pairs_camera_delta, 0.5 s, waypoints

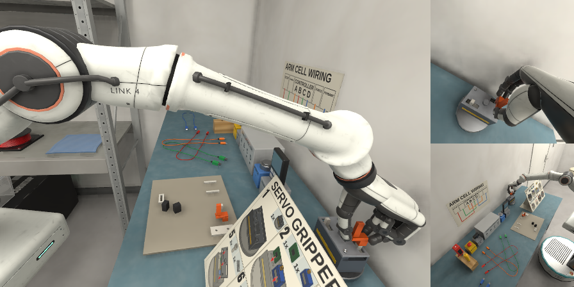R 333 208 489, 1 89 45, 100 -2 3, 32, tips 22 39 176, 34 92 178, 9 93 178, -15 61 80, -31 59 72. Base. Camera 518, 4 -90 -44

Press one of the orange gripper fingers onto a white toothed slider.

position x=+0 y=+13 z=+4 rotation rx=-0.3 ry=+0.6 rz=-0.1 grip=-14 thumb thumb_x=+2 thumb_y=+24 thumb_z=-7 index index_x=-2 index_y=-11 index_z=-3 middle middle_x=+0 middle_y=-9 middle_z=-3 ring ring_x=+0 ring_y=+0 ring_z=+0 little little_x=+1 little_y=+0 little_z=+0 | base forward=+0 left=+0 turn_left=+0.0
